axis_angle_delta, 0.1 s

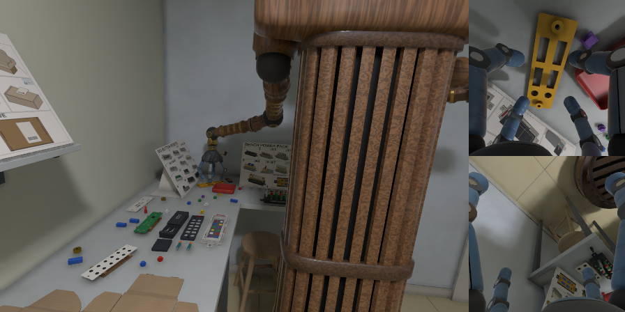R 428 -350 287, 0 0 -100, 0 100 0, 195, tips 0 -110 179, 109 0 179, 0 109 179, -109 0 179. L 672 550 50, 0 0 -100, 4 -100 0, 90, tips 0 55 179, 55 0 178, 0 -55 178, -55 0 178. Base. Camera -856 294 553, 97 7 -23, 9 -100 4

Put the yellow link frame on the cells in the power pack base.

right position: 0.0 0.0 0.0; ring: 0.0 0.0 0.0
left position: 0.0 0.1 0.6; rotation: 0.00 0.00 1.00 14.5; gripper: 9.1; thumb: 0.0 0.0 0.0; index: 0.0 0.0 0.0; middle: -0.1 -0.1 0.1; ring: -0.1 0.0 0.1
base: 0.0 0.0 0.0
